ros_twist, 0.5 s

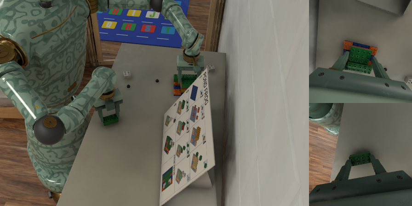R 396 -58 777, 0 0 -100, 62 79 0, 57. L 602 256 814, 0 0 -100, -89 -46 0, 67. Base. Camera 999 -776 1790, -34 61 -71, 88 48 0

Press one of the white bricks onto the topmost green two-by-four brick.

right_twist: {linear: {x: 0.118, y: 0.020, z: 0.102}, angular: {x: -0.01, y: 0.00, z: 0.00}}
right_gripper: {position: 0.047}
left_twist: {linear: {x: -0.131, y: -0.076, z: 0.059}, angular: {x: -0.01, y: -0.01, z: 0.00}}
left_gripper: {position: 0.067}
cmd_vel: {linear: {x: 0.000, y: 0.000}, angular: {z: 0.000}}
